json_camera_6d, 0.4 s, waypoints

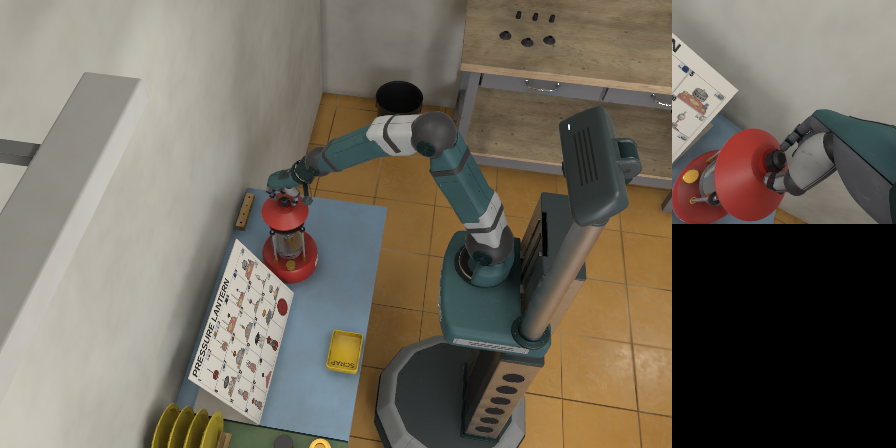R -146 -70 1818, 3 51 86, -95 -26 19, 24, tips 15 20 124, 15 74 125, 6 43 74. Base. Camera 1763, 0 -58 -81
{"arm": {"position": [-0.146, -0.070, 1.818], "rotation": [-0.323, 0.821, -0.471, -0.946, -0.263, 0.190], "gripper": 0.024, "thumb": [0.015, 0.020, 0.124], "index": [0.015, 0.074, 0.125], "middle": [0.006, 0.043, 0.074]}, "base": [0.000, 0.000, 0.000]}

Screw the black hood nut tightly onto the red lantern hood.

{"arm": {"position": [-0.146, -0.068, 1.817], "rotation": [0.055, 0.976, -0.209, -0.998, 0.048, -0.035], "gripper": 0.024, "thumb": [0.015, 0.019, 0.124], "index": [0.015, 0.074, 0.125], "middle": [0.006, 0.043, 0.075]}, "base": [0.000, 0.000, 0.000]}
